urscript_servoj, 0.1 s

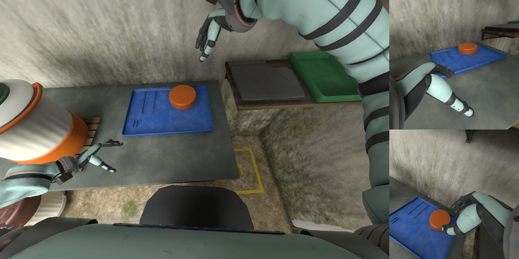R joints 89 48 -45 112 97 -95 111, 492 -2 1144, -4 46 -89, 99 14 2, 40, tips 13 13 104, 18 66 105, 4 65 105. L joints -56 86 17 137 43 -5 74, 278 296 877, 6 -64 -77, -100 -9 0, 81, tips 13 11 103, 18 -88 104, 3 -90 105. Torso joints 232. Base. Camera 139 -1 1339, 50 3 -87, 4 -100 -1
servoj([1.5516, 0.8365, -0.7933, 1.9547, 1.6992, -1.6564, 1.9328]) # right
rq_move(128) # right
set_thumb([0.013, 0.013, 0.104]) # right
set_index([0.018, 0.066, 0.105]) # right
set_middle([0.004, 0.065, 0.105]) # right
servoj([-0.9813, 1.4944, 0.2940, 2.3995, 0.7446, -0.0804, 1.2965]) # left
rq_move(0) # left
set_thumb([0.013, 0.011, 0.103]) # left
set_index([0.018, -0.088, 0.104]) # left
set_middle([0.003, -0.090, 0.105]) # left
set_torso([0.232])
set_base([0.000, 0.000, 0.0000])

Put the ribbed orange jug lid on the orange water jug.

servoj([1.5639, 0.8235, -0.8030, 1.9492, 1.6968, -1.6637, 1.9448]) # right
rq_move(127) # right
servoj([-0.9981, 1.5036, 0.2988, 2.3855, 0.7397, -0.0494, 1.2874]) # left
set_thumb([0.013, 0.011, 0.102]) # left
set_index([0.018, -0.090, 0.104]) # left
set_base([0.004, -0.016, -0.0186])
